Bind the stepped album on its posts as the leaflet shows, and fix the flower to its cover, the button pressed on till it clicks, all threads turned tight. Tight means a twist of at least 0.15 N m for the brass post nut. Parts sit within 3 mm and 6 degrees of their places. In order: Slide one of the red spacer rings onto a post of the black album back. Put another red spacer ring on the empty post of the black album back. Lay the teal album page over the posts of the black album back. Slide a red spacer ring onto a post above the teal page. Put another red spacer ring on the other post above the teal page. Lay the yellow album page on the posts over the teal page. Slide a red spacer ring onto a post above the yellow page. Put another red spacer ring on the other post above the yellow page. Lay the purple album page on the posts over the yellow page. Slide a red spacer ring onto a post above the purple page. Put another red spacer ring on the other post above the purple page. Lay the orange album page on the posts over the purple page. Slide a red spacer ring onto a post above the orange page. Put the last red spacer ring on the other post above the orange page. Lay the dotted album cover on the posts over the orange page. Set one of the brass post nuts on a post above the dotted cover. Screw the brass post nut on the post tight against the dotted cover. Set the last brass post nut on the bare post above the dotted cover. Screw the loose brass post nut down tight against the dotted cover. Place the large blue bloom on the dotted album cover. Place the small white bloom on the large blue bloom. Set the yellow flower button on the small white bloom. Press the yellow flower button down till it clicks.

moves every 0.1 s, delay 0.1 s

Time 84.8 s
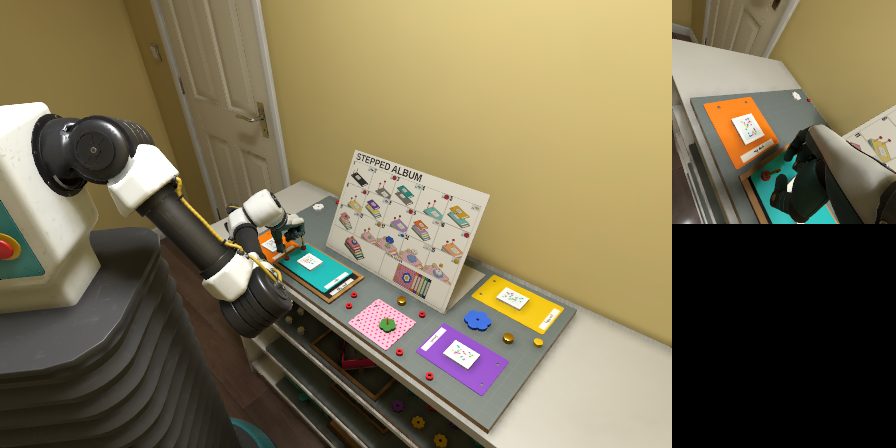C534 R449677481499600501530500595010t518529606i518565607m507544574r490540566l479539559e457627379

R521488516502504506500
R517491513501503504500
R510493508
R503496504500501501500
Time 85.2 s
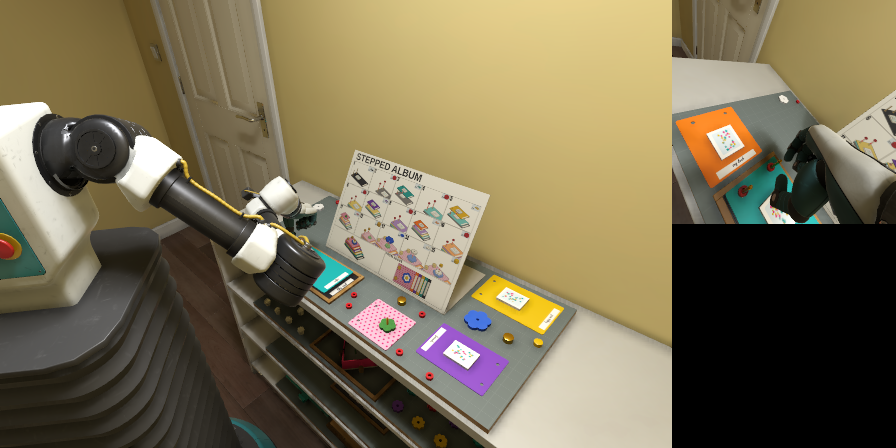C534 R457672487492600503534500594010t518529606i518565607m507544574r490540566l478539560e469616383

hold
hold
hold
hold
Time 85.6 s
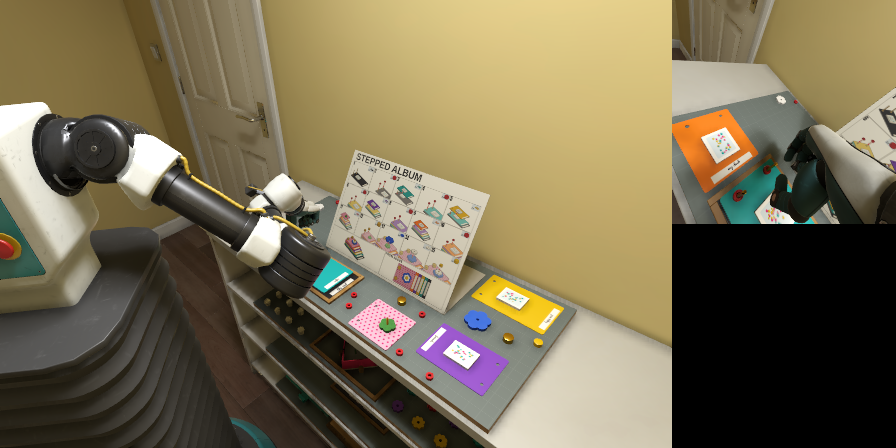C534 R457672487491600503535500594010t518529606i518565607m507544574r490540566l478539560e469615384

B499498498
B497494495
B494489492
B492485488
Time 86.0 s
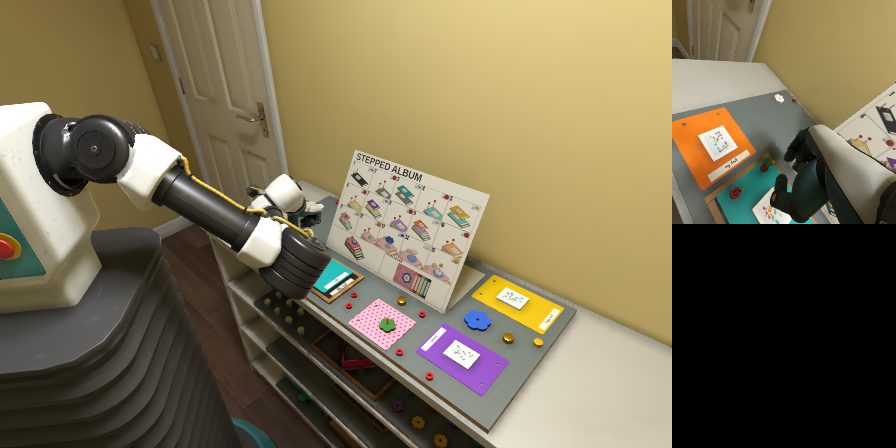C534 R460672486491600503536500593010t518529606i518565607m507544574r490540566l478539560e470615382

B489480485
B487477482
B486474480
B484471477
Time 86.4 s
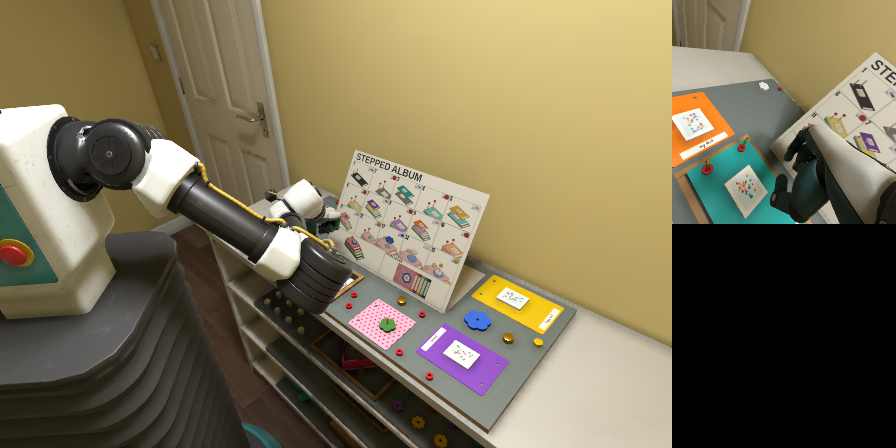C534 R476672475491600504541500591010t518529606i518565607m507544574r490540566l478539560e481615370

B483468475
R499498500 B481466473
B481465472
B480465472
